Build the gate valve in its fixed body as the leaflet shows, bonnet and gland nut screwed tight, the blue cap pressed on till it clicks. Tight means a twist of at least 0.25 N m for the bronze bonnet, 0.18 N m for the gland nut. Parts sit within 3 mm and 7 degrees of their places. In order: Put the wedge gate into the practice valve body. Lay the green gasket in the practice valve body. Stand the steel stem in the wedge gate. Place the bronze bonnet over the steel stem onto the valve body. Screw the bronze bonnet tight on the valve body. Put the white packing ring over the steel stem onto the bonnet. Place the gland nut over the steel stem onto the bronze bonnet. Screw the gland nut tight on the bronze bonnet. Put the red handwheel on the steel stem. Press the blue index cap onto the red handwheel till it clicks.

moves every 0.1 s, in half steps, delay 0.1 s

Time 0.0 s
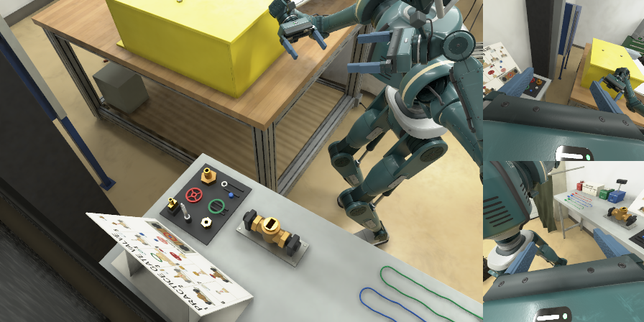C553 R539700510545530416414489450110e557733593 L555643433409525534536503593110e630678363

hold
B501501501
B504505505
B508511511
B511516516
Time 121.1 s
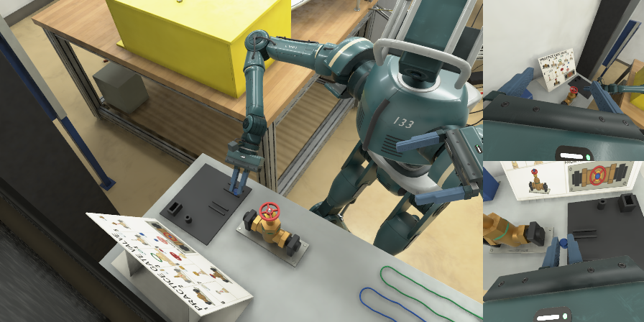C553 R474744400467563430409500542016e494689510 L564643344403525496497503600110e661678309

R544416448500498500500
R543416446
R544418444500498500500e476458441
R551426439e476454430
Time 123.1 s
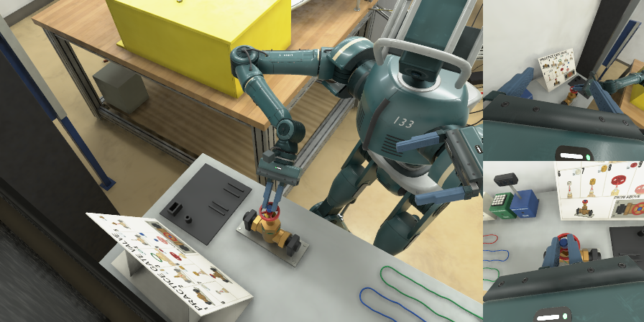C553 R498721371469563429408499540016e484681478 L564643344403525496497503600110e660678309

R500510500
R500512500
R501514502
R501518502
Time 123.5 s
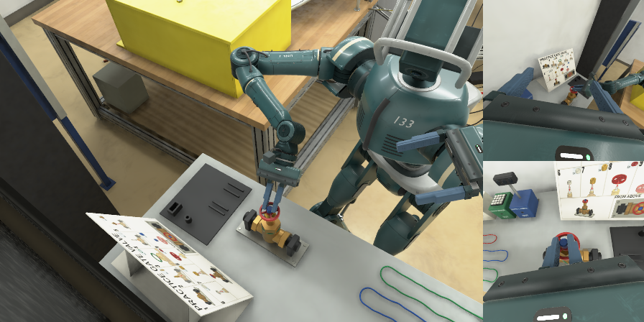C553 R498723371468562428408499540016e484682478 L564643344403525496497503600110e660678309

hold
hold
R500510500
R500504500
R500498500
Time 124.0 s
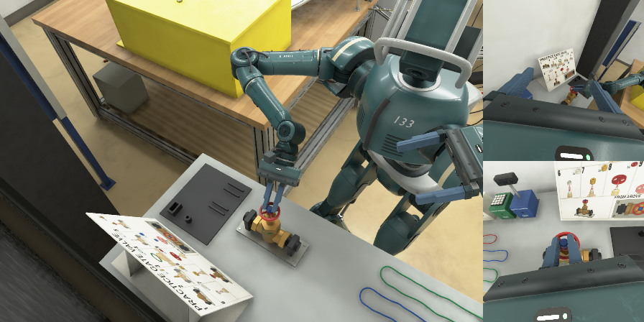C553 R498723371468562428408499540016e484683478 L564643344403525496497503600110e660678309

R500494500
hold
hold
hold
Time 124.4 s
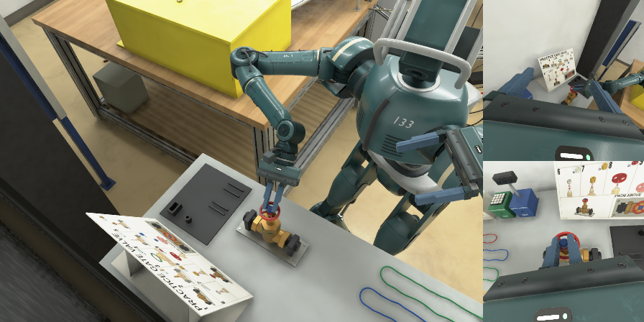C553 R498722371469563429408499540016e484682478 L564643344403525496497503600110e660678309

R500496500500500500515
R500496500498500501513
hold
hold
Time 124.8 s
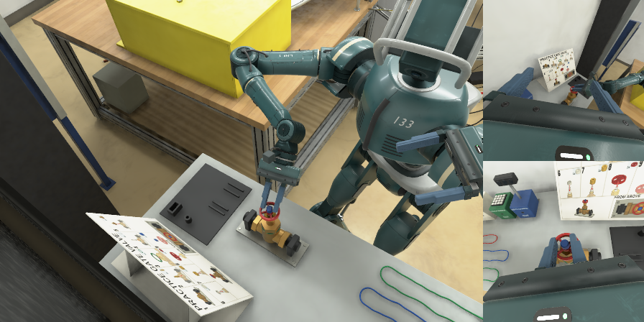C553 R498722371469563429408499540031e484682478 L564643344403525496497503600110e660678309

hold
hold
hold
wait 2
R504480509e502478510
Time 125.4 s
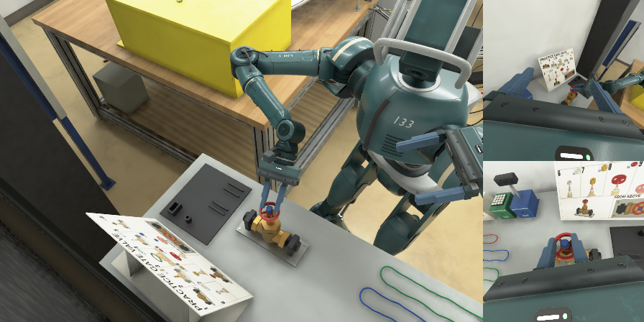C553 R498722371469563429408499540029e484682478 L564643344403525496497503600110e660678309

R507460519
R514442529
R517434538
R519434542
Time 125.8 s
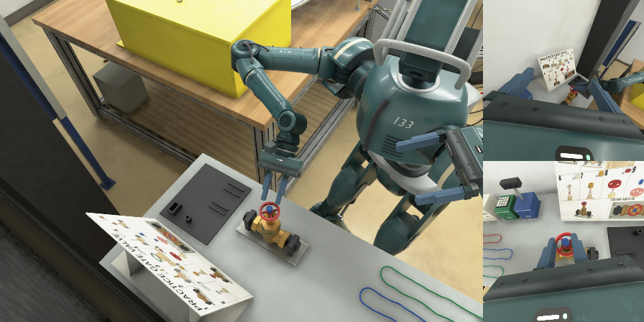C553 R500712376469563429408500540029e486675484 L564643344403525496497503600110e661678309

R519438542
R515450533e513468532
R510466524
R504484511
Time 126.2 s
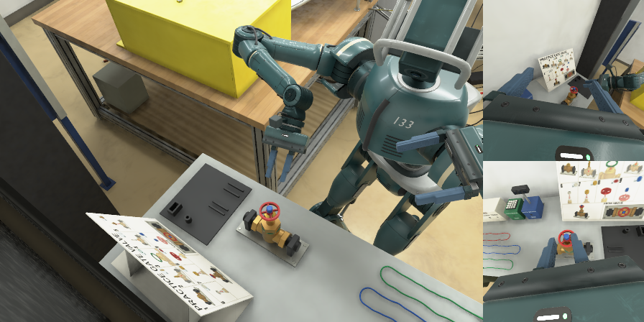C553 R503701383469562428408500540029e488670490 L564643344403525496497503600110e661678309

R501496504
hold
hold
hold
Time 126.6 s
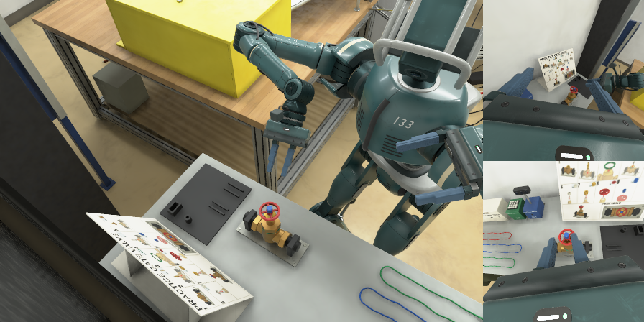C553 R504699385469563429408500540029e488669491 L564643344403525496497503600110e661678309

hold
hold
hold
hold
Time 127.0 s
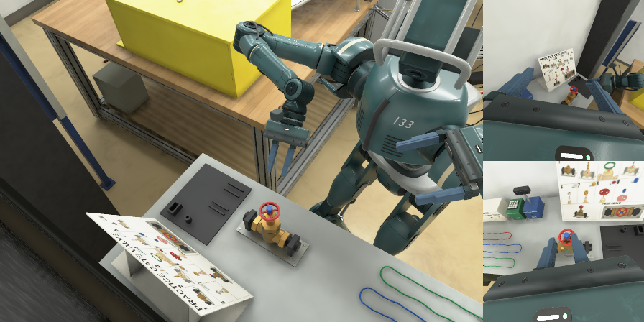C553 R504699385469563429408500540029e488669491 L564643344403525496497503600110e661678309

hold
hold
hold
hold
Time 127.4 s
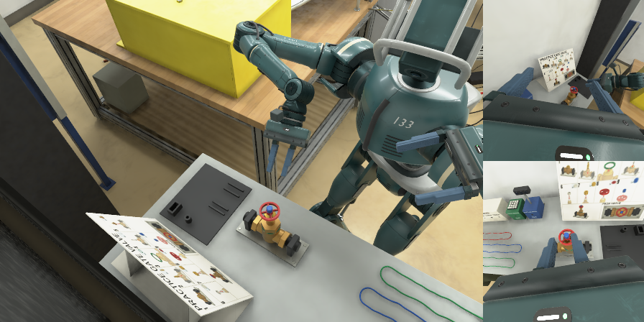C553 R504699385469563429408500540029e488669491 L564643344403525496497503600110e661678309

done
